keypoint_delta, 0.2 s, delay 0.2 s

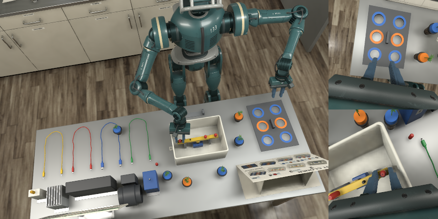R -35 1494 534, -3 93 -37, -100 -1 7, 27. L 526 1434 768, 2 94 -34, -100 -1 -7, 32. Base. Camera 1617, -7 90 44, 100 8 0

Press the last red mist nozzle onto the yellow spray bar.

R498472501509500501495500500 L500500500 B500500500
